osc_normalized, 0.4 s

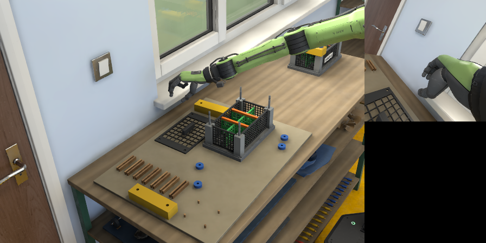R 427 -811 164, 36 -41 -84, 43 -73 53, 36, tips 15 21 125, 23 72 125, 7 72 125, -10 40 66. Base. Camera 1543 197 1037, -62 -55 -55, -63 77 -6

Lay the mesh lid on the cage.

[0.016, -0.048, -0.027, 0.148, 0.097, -0.407, 0.25, 0.000, 0.000, 0.000, 0.000, 0.000, 0.000, 0.000, 0.000, 0.000, 0.000, 0.000, 0.000, 0.000, 0.000, 0.000]
